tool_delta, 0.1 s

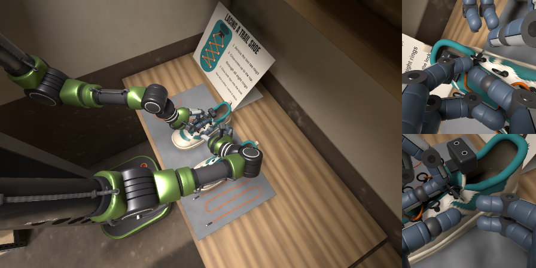R 59 687 337, -10 55 83, 99 1 12, 14, tips 0 -16 129, 12 15 130, -12 15 130. L 20 672 368, 84 48 24, -28 77 -57, 0, tips 0 8 144, 12 -4 144, -12 21 97. Base. Camera 800, 0 91 41, 100 0 0

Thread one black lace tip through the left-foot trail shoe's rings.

R500500500500500500499t500501500i500501500m500500500 L500500502500500502500t500497501i500500500m500500500 B500500500
